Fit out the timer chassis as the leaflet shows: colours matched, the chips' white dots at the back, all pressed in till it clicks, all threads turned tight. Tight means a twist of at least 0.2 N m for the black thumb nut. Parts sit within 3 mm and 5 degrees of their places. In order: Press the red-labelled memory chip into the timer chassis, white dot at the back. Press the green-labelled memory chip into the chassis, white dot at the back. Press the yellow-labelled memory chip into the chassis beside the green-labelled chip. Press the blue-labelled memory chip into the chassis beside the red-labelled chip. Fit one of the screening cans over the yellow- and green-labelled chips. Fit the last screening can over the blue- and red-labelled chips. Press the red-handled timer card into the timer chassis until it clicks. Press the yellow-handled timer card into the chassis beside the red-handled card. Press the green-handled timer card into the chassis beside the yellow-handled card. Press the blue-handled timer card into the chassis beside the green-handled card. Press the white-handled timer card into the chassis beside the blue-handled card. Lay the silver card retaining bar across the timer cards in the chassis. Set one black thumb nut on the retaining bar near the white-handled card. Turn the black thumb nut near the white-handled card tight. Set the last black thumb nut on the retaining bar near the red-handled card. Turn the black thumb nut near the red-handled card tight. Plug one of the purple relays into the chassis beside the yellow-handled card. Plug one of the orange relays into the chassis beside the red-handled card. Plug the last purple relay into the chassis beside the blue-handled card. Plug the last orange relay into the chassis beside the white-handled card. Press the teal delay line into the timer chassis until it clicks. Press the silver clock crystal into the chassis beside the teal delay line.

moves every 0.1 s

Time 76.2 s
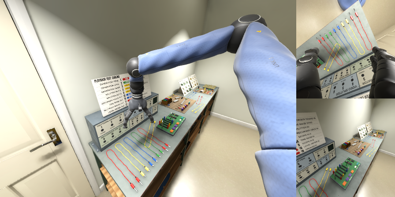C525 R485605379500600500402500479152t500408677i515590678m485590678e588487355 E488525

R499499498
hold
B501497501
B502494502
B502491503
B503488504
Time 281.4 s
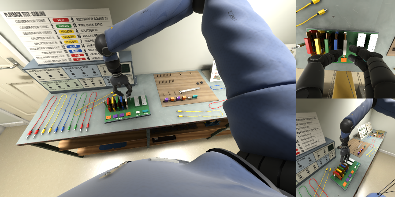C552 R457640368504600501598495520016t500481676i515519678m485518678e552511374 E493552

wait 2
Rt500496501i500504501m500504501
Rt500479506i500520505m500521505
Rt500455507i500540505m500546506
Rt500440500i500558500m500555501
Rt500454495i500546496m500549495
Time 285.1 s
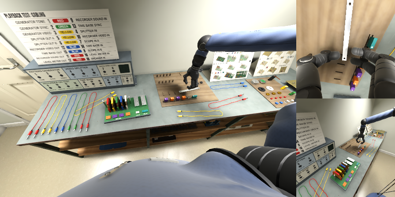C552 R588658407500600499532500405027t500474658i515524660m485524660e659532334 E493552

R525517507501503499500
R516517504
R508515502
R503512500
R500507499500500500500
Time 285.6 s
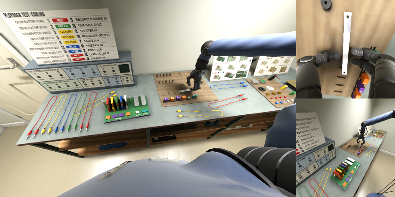C552 R599667411500600500528500404027t500474658i515524660m485524660e660536333 E493552

R499503499
hold
hold
hold
R499499498
hold
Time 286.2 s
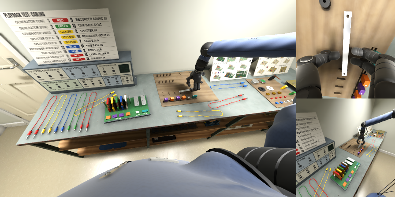C552 R599669410500600500528500404027t500474658i515524660m485524660e660537333 E493552

hold
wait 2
R499503499
R499509499
R499512499
R499511499
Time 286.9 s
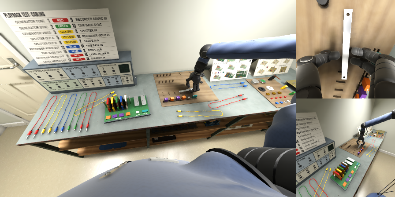C552 R599672410500600499528499404027t500474658i515524660m485524660e660539334 E493552

R499508499
R500506498
hold
hold
R499498499
Rt500504500i500495500m500495500
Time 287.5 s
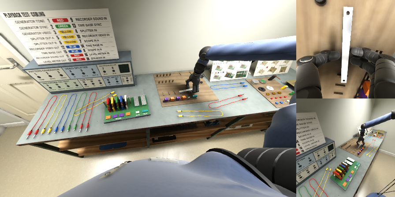C552 R599675410500600500528500404027t500474658i515524660m485524660e660540335 E493552

hold
Rt500504500i500495500m500495500
Rt500503500i500495500m500495500
Rt500503500i500495500m500495500
Rt500503500i500495500m500498500
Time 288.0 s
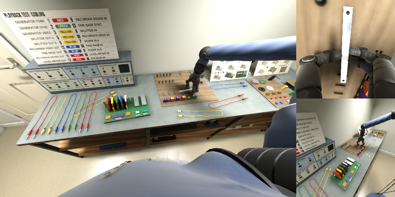C552 R599675410500600500528500404016t500479659i515517660m485518660e660540334 E493552

Rt500500499i500499499m500499499
Rt500502498i500498498m500498498
hold
R499498499t500504499i500497499m500497499
R499497499t500503499
hold
R499498499
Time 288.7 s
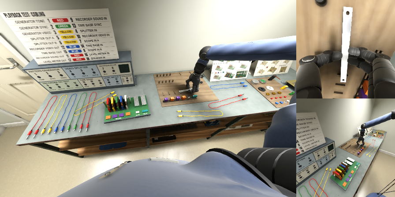C552 R599675410500600500528500404013t500480658i515516660m485516660e660540334 E493552

Rt500503499
R499497499
hold
Rt500504498i500496498m500496499
Rt500505498
Ri500495498m500495499
Rt500506497m500495498
Rt500507497i500494498m500494498
R499495499t500508496i500494497
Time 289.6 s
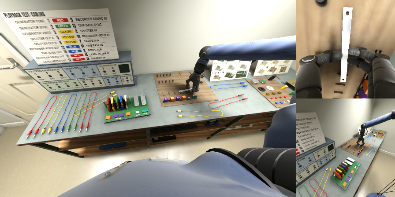C552 R599675410500600500528500404012t500480659i515515660m485515660e660540334 E493552

R499489499e501495499
R496479498e500491499
R490469497e499487499
R479465494
R466464490
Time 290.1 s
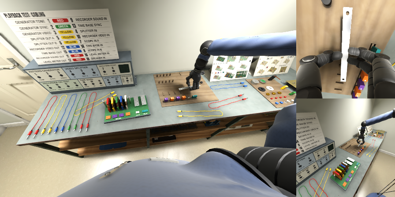C552 R594664409500600500528500404012t500480659i515515660m485515661e660535333 E493552

R454469487
R445476484e481490518
R439482482500501500500e474489523
R438486482e471491525
R437488481e469494526
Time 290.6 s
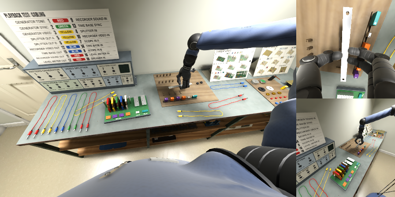C552 R567653401500600501527501404012t500480659i515515660m485515661e649528343 E493552

R437489481499501500500e467496527
R437488481e464495527
R438489482500501501500e463494525
R437488482500501501500e460494525
R438489482e457495525
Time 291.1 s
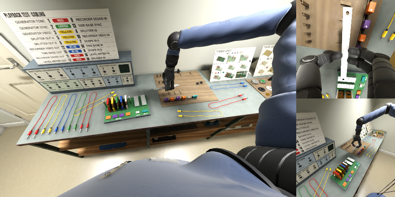C552 R535648392500600500525500403012t500480659i515515660m485515661e630524357 E493552

R437488481e455495524
R437489481500501501500e452493522
R438489481e446479518
R438489482500501500500e443479517
R437487482500501500500e443485515
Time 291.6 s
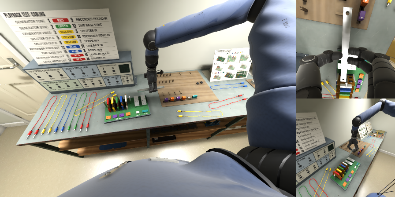C552 R502643383500600501523500403012t500480659i515515660m485515661e601516368 E493552

R438489481e447496514
R438489482500501501500e447498512
R439489481e446497509
R438489481500501501500
R438489481500501500500
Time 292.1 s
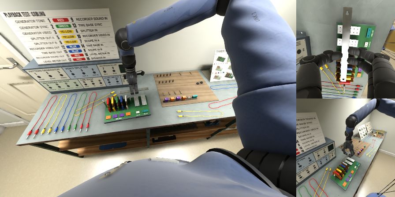C552 R474638374500600500522500402012t500480659i515515660m485515661e571512374 E493552

R441491483500501500500
R447495484e451502501
R454499486e458503500
R461503488e464506500
R470508490e472511501
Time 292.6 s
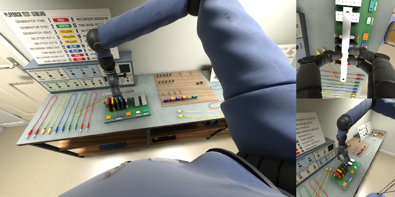C552 R445636366501600500521500402012t500480659i515515660m485515661e546513375 E493552

R481512494e481511501
R489513496t500509495m500494497
R495511498
R499508499
R500504499
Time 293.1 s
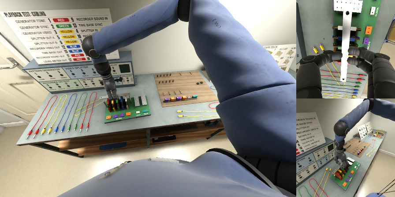C552 R439642364500600500521500402012t500480659i515515660m485515661e540518375 E493552

hold
hold
R499499499
hold
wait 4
R500501498502501501500
